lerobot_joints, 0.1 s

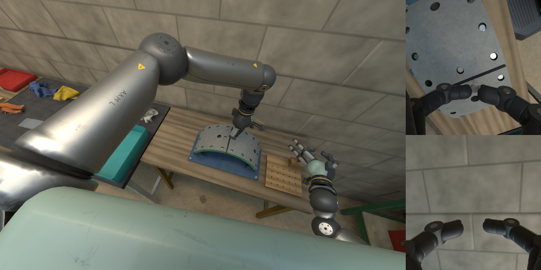R joints -25 56 -29 118 55 -21 -54, 501 -424 1086, 95 -26 -15, 26 97 -1, 21, tips 0 -20 129, 23 101 131, 0 18 131, -23 103 129. L joints 97 -10 -115 66 -70 20 133, 530 -82 1076, -7 2 -100, -82 56 7, 6, tips 0 14 129, 23 -91 138, 0 -9 130, -23 -91 139. Torso joints 933. Base. Head 10 56. Camera 125 9 1647, 55 10 -83, 17 -98 0
{"right_j1.pos": -24.8, "right_j2.pos": 56.1, "right_j3.pos": -28.7, "right_j4.pos": 118.2, "right_j5.pos": 55.0, "right_j6.pos": -21.1, "right_j7.pos": -53.8, "right_grip.pos": 17, "right_thumb_x.pos": 0.0, "right_thumb_y.pos": -20.4, "right_thumb_z.pos": 129.3, "right_index_x.pos": 23.0, "right_index_y.pos": 100.9, "right_index_z.pos": 130.8, "right_middle_x.pos": 0.0, "right_middle_y.pos": 18.3, "right_middle_z.pos": 130.8, "right_ring_x.pos": -23.0, "right_ring_y.pos": 102.6, "right_ring_z.pos": 128.9, "left_j1.pos": 97.0, "left_j2.pos": -9.7, "left_j3.pos": -115.3, "left_j4.pos": 66.3, "left_j5.pos": -70.1, "left_j6.pos": 20.2, "left_j7.pos": 132.9, "left_grip.pos": 4, "left_thumb_x.pos": 0.0, "left_thumb_y.pos": 14.0, "left_thumb_z.pos": 128.7, "left_index_x.pos": 23.0, "left_index_y.pos": -91.5, "left_index_z.pos": 138.2, "left_middle_x.pos": 0.0, "left_middle_y.pos": -9.3, "left_middle_z.pos": 130.3, "left_ring_x.pos": -23.0, "left_ring_y.pos": -91.1, "left_ring_z.pos": 138.5, "t1.pos": 932.9, "forward.pos": 0.0, "left.pos": 0.0, "turn_left.pos": 0.0, "pan.pos": 9.9, "tilt.pos": 56.0}

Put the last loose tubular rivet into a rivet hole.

{"right_j1.pos": -24.7, "right_j2.pos": 56.1, "right_j3.pos": -28.7, "right_j4.pos": 118.1, "right_j5.pos": 55.0, "right_j6.pos": -21.1, "right_j7.pos": -53.8, "right_grip.pos": 17, "right_thumb_x.pos": 0.0, "right_thumb_y.pos": -20.3, "right_thumb_z.pos": 129.3, "right_index_x.pos": 23.0, "right_index_y.pos": 102.7, "right_index_z.pos": 129.1, "right_middle_x.pos": 0.0, "right_middle_y.pos": 17.9, "right_middle_z.pos": 130.8, "right_ring_x.pos": -23.0, "right_ring_y.pos": 102.6, "right_ring_z.pos": 129.0, "left_j1.pos": 98.4, "left_j2.pos": -12.2, "left_j3.pos": -119.4, "left_j4.pos": 65.4, "left_j5.pos": -67.9, "left_j6.pos": 23.0, "left_j7.pos": 121.2, "left_grip.pos": 0, "left_thumb_x.pos": 0.0, "left_thumb_y.pos": 12.2, "left_thumb_z.pos": 126.9, "left_index_x.pos": 23.0, "left_index_y.pos": -95.1, "left_index_z.pos": 135.2, "left_middle_x.pos": 0.0, "left_middle_y.pos": -6.3, "left_middle_z.pos": 128.5, "left_ring_x.pos": -23.0, "left_ring_y.pos": -95.2, "left_ring_z.pos": 135.2, "t1.pos": 933.5, "forward.pos": 0.0, "left.pos": -0.1, "turn_left.pos": 0.0, "pan.pos": 9.9, "tilt.pos": 56.0}
